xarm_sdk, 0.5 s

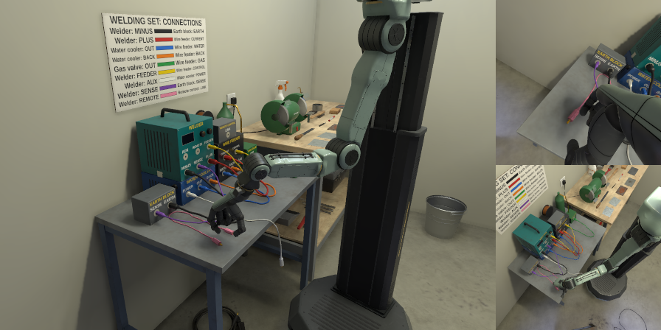R 567 -239 846, 10 20 -97, 18 -97 -18, 36, tips 20 19 136, 20 94 136, 8 53 89, -14 48 80. Base. Camera 1244 469 1480, -69 -63 -37, -67 74 0
arm.set_servo_cartesian([567.5, -238.6, 846.2, -169.7, -7.8, 8.9])
arm.set_gripper_position(263)
arm.move_thumb(20.4, 18.6, 135.6)
arm.move_index(20.4, 94.1, 136.5)
arm.move_middle(8.2, 52.6, 89.1)
arm.move_ring(-13.5, 48.3, 79.6)
base.move(0.0, 0.0, 0.0)

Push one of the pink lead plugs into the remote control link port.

arm.set_servo_cartesian([572.0, -249.2, 844.2, -171.9, -12.6, 26.8])
arm.set_gripper_position(114)
arm.move_thumb(22.4, 32.6, 129.3)
arm.move_index(22.3, 82.2, 130.6)
arm.move_middle(8.2, 52.3, 88.7)
arm.move_ring(-13.5, 48.1, 79.5)
base.move(-0.1, 0.0, 0.0)
